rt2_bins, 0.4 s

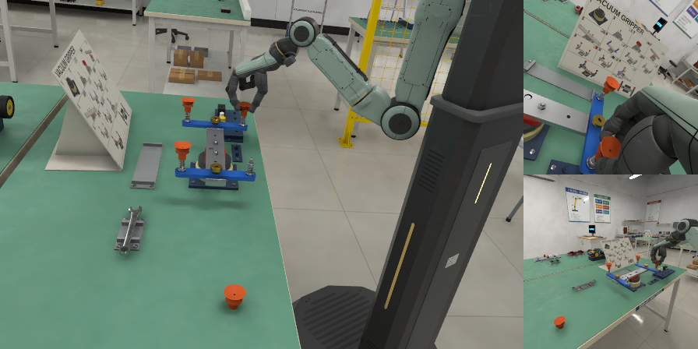R 402 290 960, 4 3 -100, 73 68 5, 21, tips 20 35 148, 32 74 150, 8 76 149, -14 52 67. Base. Camera -626 1004 1432, 69 -54 -48, -56 -82 11

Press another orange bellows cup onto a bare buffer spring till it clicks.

0 128 128 128 128 128 128 203 127 113 132 130 136 130 128 137 130 128 128 128 128 128 128
